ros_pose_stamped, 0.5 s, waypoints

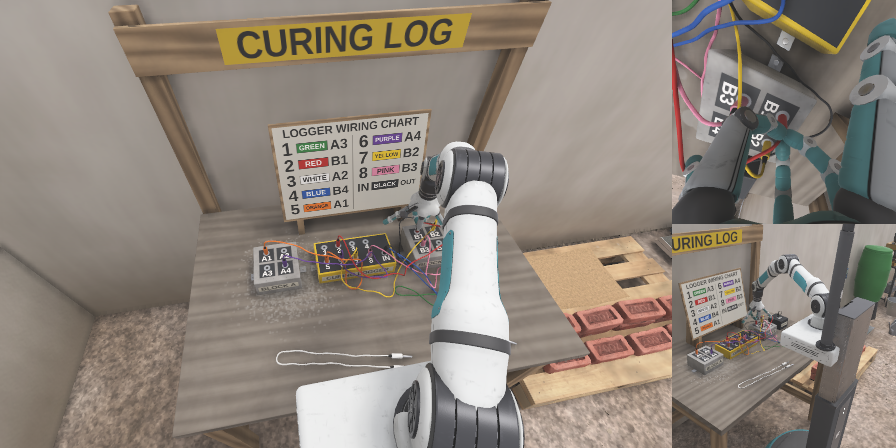R 680 -244 116, 1 -1 -100, 88 -47 1, 0, tips 0 -9 135, 113 -37 129, 5 4 136, -7 7 134, -111 -36 131. Base. Camera 17 173 976, 64 -12 -76, -18 -98 0
pose: {position: {x: 0.6795, y: -0.2441, z: 0.1155}, orientation: {x: 0.858, y: 0.514, z: 0.002, w: 0.006}}
gripper: {position: 0.0004}
thumb: {thumb_x: 0.0000, thumb_y: -0.0087, thumb_z: 0.1345}
index: {index_x: 0.1126, index_y: -0.0367, index_z: 0.1294}
middle: {middle_x: 0.0049, middle_y: 0.0040, middle_z: 0.1358}
ring: {ring_x: -0.0067, ring_y: 0.0068, ring_z: 0.1344}
little: {little_x: -0.1108, little_y: -0.0364, little_z: 0.1310}
base: {forward: 0.0000, left: 0.0000, turn_left: 0.000}

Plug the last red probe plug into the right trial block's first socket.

pose: {position: {x: 0.6759, y: -0.2423, z: 0.0941}, orientation: {x: 0.857, y: 0.515, z: 0.001, w: 0.005}}
gripper: {position: 0.0045}
thumb: {thumb_x: 0.0000, thumb_y: 0.0102, thumb_z: 0.1185}
index: {index_x: 0.1001, index_y: -0.0324, index_z: 0.1402}
middle: {middle_x: -0.0071, middle_y: -0.0090, middle_z: 0.1218}
ring: {ring_x: 0.0053, ring_y: -0.0082, ring_z: 0.1214}
little: {little_x: -0.0997, little_y: -0.0327, little_z: 0.1404}
base: {forward: 0.0001, left: 0.0000, turn_left: 0.000}
